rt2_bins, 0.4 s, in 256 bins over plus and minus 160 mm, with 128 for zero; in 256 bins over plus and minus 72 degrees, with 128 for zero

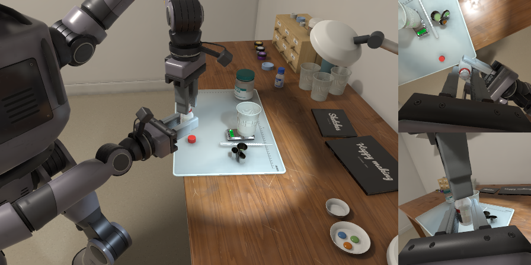R 358 332 149, 14 99 1, 99 -14 -1, 29. L 358 329 194, 0 0 -100, 15 -99 0, 27. Camera 791 -167 606, -50 63 -60, 78 62 0

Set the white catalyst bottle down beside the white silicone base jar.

0 128 128 128 128 128 128 253 128 128 128 128 128 128 222
